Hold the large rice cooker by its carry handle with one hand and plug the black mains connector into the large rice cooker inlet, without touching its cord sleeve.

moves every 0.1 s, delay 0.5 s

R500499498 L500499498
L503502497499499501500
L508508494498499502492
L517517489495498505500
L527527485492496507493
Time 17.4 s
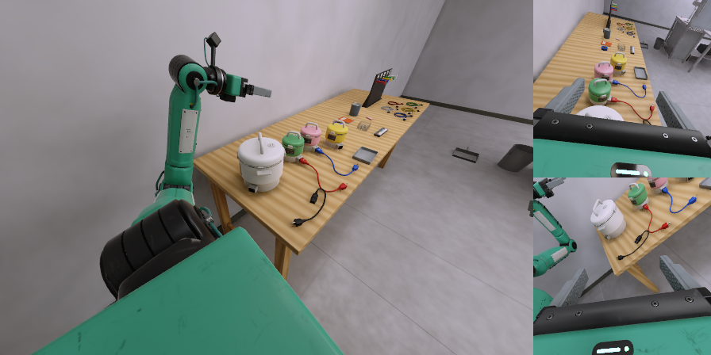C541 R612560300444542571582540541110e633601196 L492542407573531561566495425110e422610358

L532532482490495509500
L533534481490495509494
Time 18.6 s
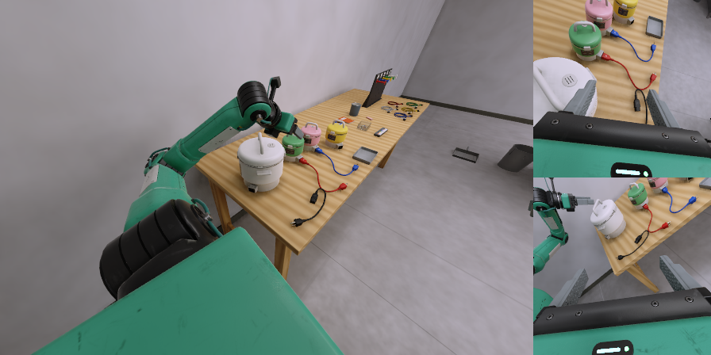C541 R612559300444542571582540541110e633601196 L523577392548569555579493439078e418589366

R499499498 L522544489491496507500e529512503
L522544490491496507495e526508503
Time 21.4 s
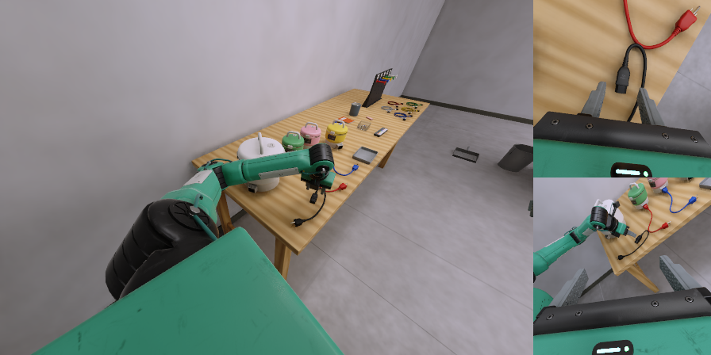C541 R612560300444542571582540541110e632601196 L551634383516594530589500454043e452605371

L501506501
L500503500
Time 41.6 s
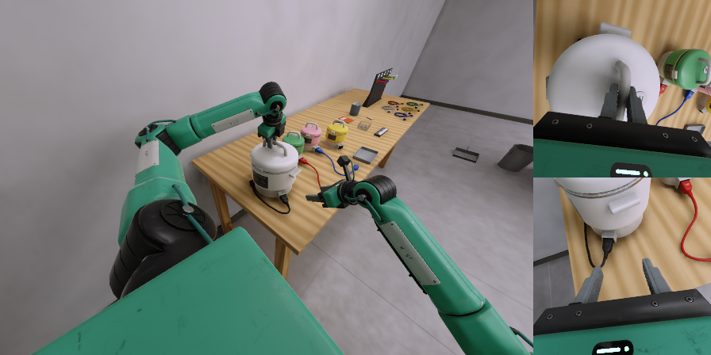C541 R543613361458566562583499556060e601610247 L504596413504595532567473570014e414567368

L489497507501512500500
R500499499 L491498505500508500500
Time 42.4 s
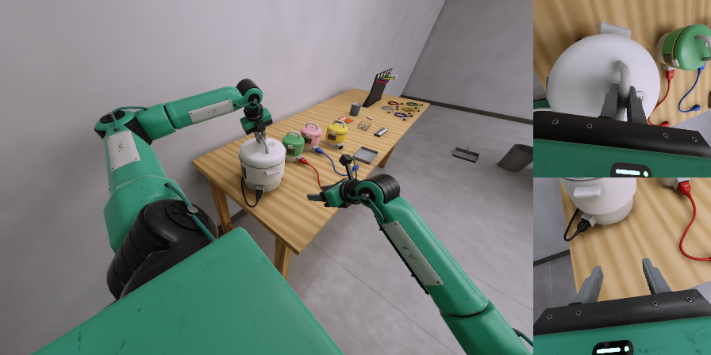C541 R543613361458566562583500557060e601610248 L494596422518594528590473535014e403556361

hold
L500499498
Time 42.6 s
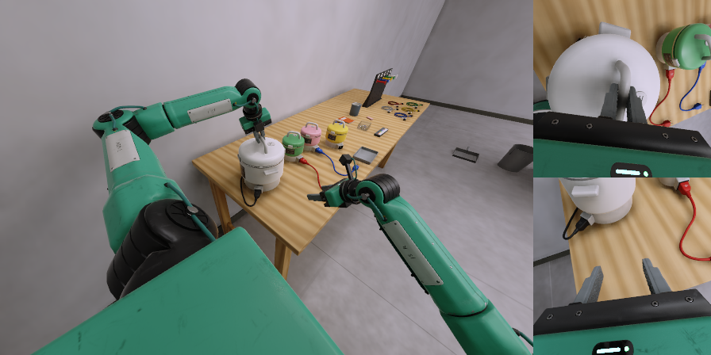C541 R543613361458566562582500557060e601610248 L494596422518594528590473535014e403556360

L499495497
L498490495
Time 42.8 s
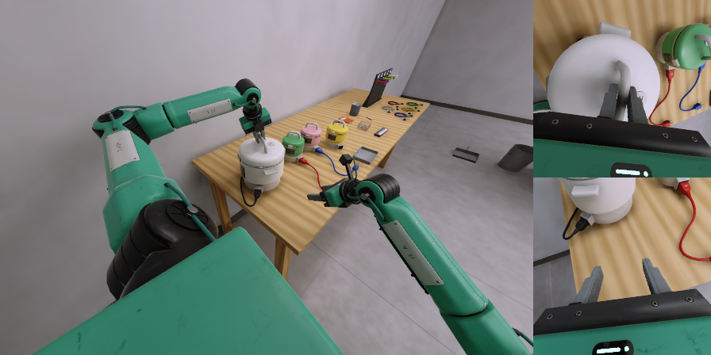C541 R543613361458566562583500557060e601610248 L494596422518594528590473535037e403556361

L497482493
L496476492500500500505
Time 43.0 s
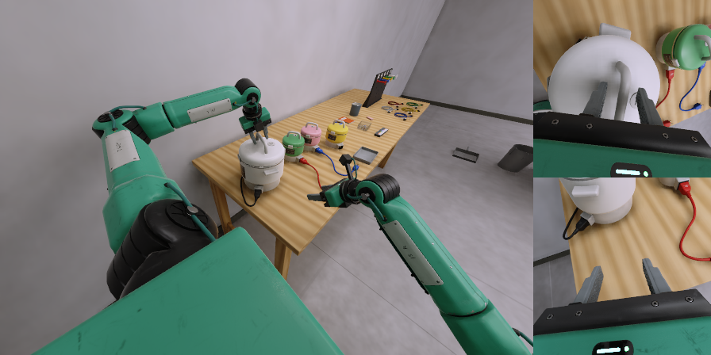C541 R543613361458566562582500557060e601610248 L494596422518594528590473535045e404556361

L495471490
L494467489500500500507
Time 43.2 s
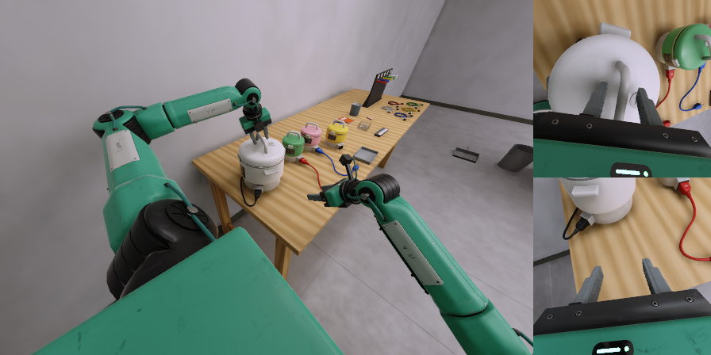C541 R543613361458566562583500556060e601610247 L494596422518594528590473535045e403556360

L493463488
L493463487500500500503
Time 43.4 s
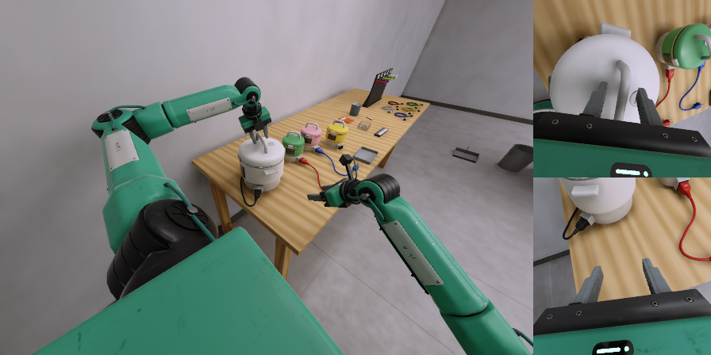C541 R543613361458566562583500556060e601610247 L494594421518594528590473535045e403555360

L494470489
L496479493
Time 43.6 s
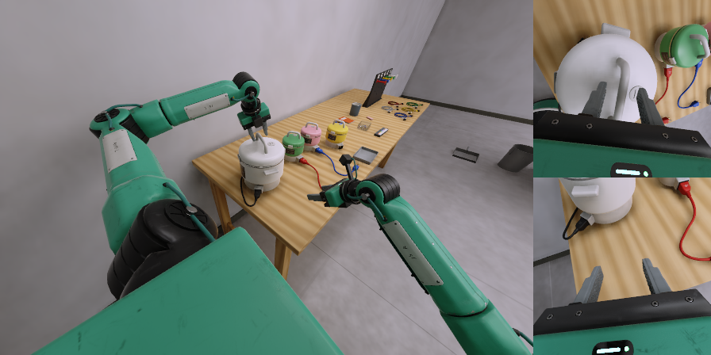C541 R543613361458566562583500556060e601610248 L493588420518594528590473535050e402555360

L498489496
hold
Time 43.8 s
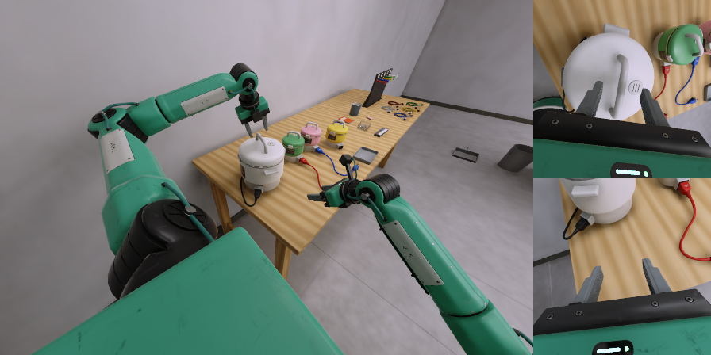C541 R543613361458566562583500556060e601610248 L491581418518594528590473535057e402554359

hold
hold
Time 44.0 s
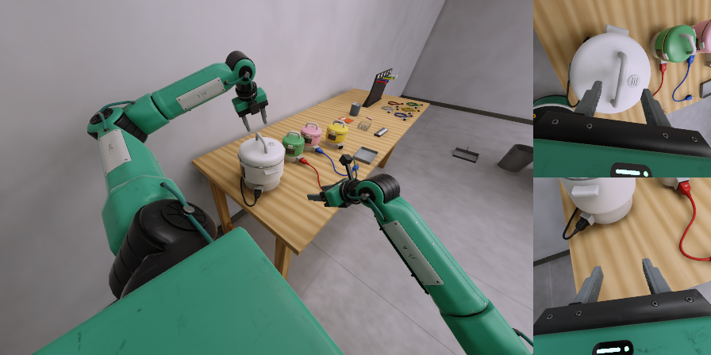C541 R543613361458566562583500557060e601610248 L490574415518594528590472535060e402554360

hold
hold
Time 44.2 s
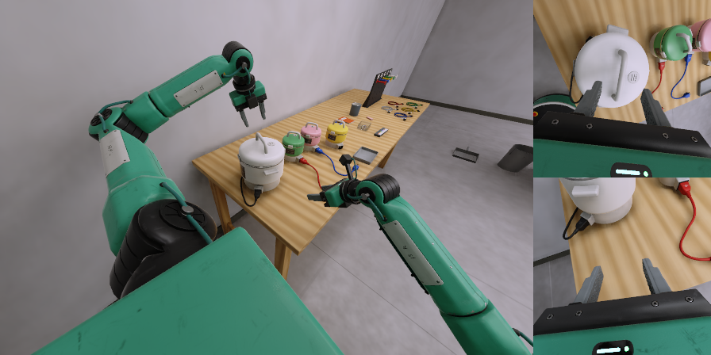C541 R543613361458566562583500557060e601610248 L489570414518594528590472535060e403555360

hold
hold
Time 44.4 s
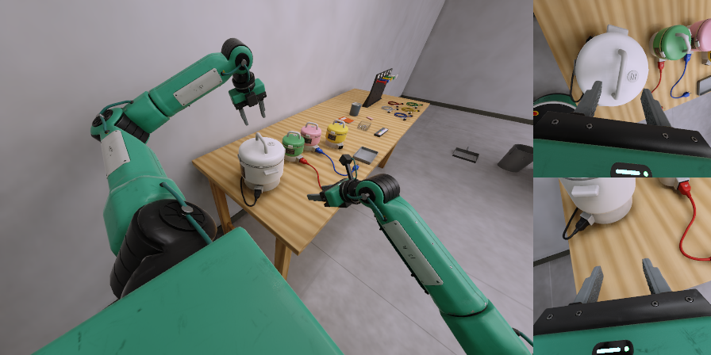C541 R543613361458566562583500557060e601610248 L489570414518594528590473535060e403555360

hold
hold
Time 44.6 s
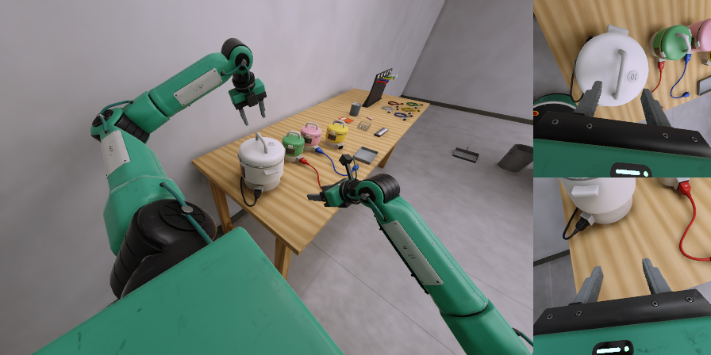C541 R543613361458566562583500557060e601610248 L489570414518594528590473535060e403555360

hold
hold
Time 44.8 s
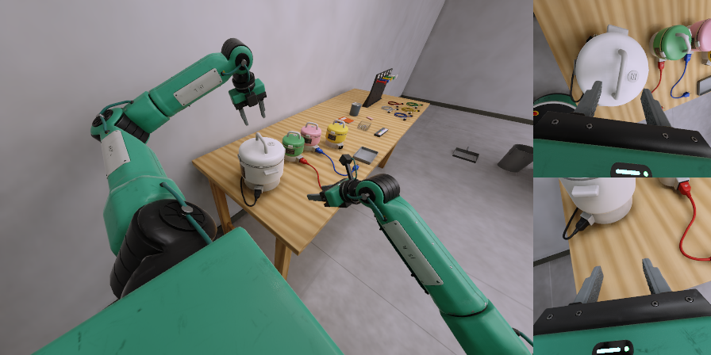C541 R543613361458566562582500557060e601610248 L489570414518594528590473535060e403555360

hold
hold
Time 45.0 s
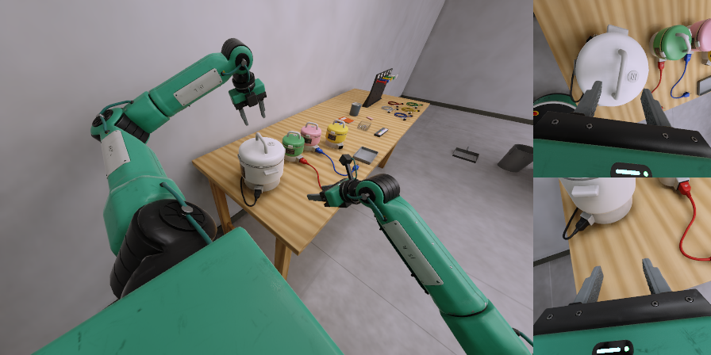C541 R543613361458566562583500557060e601610248 L489570414518594528590473535060e403555360

done
